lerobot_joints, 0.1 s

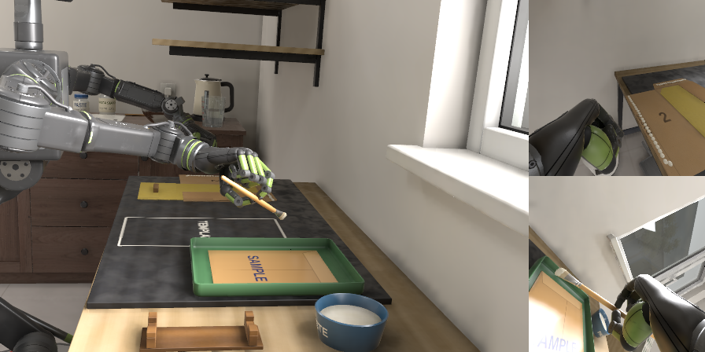R joints 47 88 -62 124 -1 -75 74, 467 -515 143, 35 -63 -69, 78 -21 59, 0, tips 17 36 107, 19 53 108, 6 45 63, -11 43 56, -22 42 51. L joints 75 76 -91 97 113 -31 12, 500 308 45, -3 -57 -82, -100 6 0, 0, tips 21 -44 80, 17 -48 125, 6 -44 74, -10 -40 66, -22 -39 60. Torso joints 320. Base. Camera 216 -1454 413, 26 94 -22, 97 -25 6
{"right_j1.pos": 46.8, "right_j2.pos": 87.8, "right_j3.pos": -61.7, "right_j4.pos": 123.9, "right_j5.pos": -0.9, "right_j6.pos": -75.2, "right_j7.pos": 73.7, "right_grip.pos": 0, "right_thumb_x.pos": 17.5, "right_thumb_y.pos": 35.9, "right_thumb_z.pos": 106.5, "right_index_x.pos": 18.9, "right_index_y.pos": 53.5, "right_index_z.pos": 107.8, "right_middle_x.pos": 6.4, "right_middle_y.pos": 45.1, "right_middle_z.pos": 63.0, "right_ring_x.pos": -10.5, "right_ring_y.pos": 43.0, "right_ring_z.pos": 55.9, "right_little_x.pos": -22.1, "right_little_y.pos": 41.7, "right_little_z.pos": 50.6, "left_j1.pos": 75.3, "left_j2.pos": 76.2, "left_j3.pos": -90.9, "left_j4.pos": 96.9, "left_j5.pos": 112.9, "left_j6.pos": -31.1, "left_j7.pos": 11.8, "left_grip.pos": 0, "left_thumb_x.pos": 20.9, "left_thumb_y.pos": -43.8, "left_thumb_z.pos": 80.3, "left_index_x.pos": 17.4, "left_index_y.pos": -47.8, "left_index_z.pos": 124.5, "left_middle_x.pos": 5.8, "left_middle_y.pos": -43.8, "left_middle_z.pos": 73.9, "left_ring_x.pos": -10.3, "left_ring_y.pos": -40.4, "left_ring_z.pos": 66.1, "left_little_x.pos": -22.0, "left_little_y.pos": -38.6, "left_little_z.pos": 59.7, "t1.pos": 319.7, "forward.pos": 0.0, "left.pos": 0.0, "turn_left.pos": 0.0}

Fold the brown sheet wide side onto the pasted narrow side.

{"right_j1.pos": 46.0, "right_j2.pos": 91.3, "right_j3.pos": -61.5, "right_j4.pos": 122.1, "right_j5.pos": 3.9, "right_j6.pos": -75.2, "right_j7.pos": 80.7, "right_grip.pos": 0, "right_thumb_x.pos": 19.5, "right_thumb_y.pos": 51.9, "right_thumb_z.pos": 98.5, "right_index_x.pos": 23.9, "right_index_y.pos": 35.4, "right_index_z.pos": 91.6, "right_middle_x.pos": 6.4, "right_middle_y.pos": 44.8, "right_middle_z.pos": 62.8, "right_ring_x.pos": -10.8, "right_ring_y.pos": 43.3, "right_ring_z.pos": 55.8, "right_little_x.pos": -21.7, "right_little_y.pos": 41.7, "right_little_z.pos": 50.6, "left_j1.pos": 75.3, "left_j2.pos": 76.2, "left_j3.pos": -90.9, "left_j4.pos": 96.9, "left_j5.pos": 112.9, "left_j6.pos": -31.1, "left_j7.pos": 11.8, "left_grip.pos": 0, "left_thumb_x.pos": 21.5, "left_thumb_y.pos": -44.7, "left_thumb_z.pos": 80.5, "left_index_x.pos": 17.3, "left_index_y.pos": -47.8, "left_index_z.pos": 124.9, "left_middle_x.pos": 6.1, "left_middle_y.pos": -43.5, "left_middle_z.pos": 74.6, "left_ring_x.pos": -10.3, "left_ring_y.pos": -40.4, "left_ring_z.pos": 66.0, "left_little_x.pos": -21.9, "left_little_y.pos": -38.1, "left_little_z.pos": 60.4, "t1.pos": 319.7, "forward.pos": 0.0, "left.pos": 0.0, "turn_left.pos": 0.0}
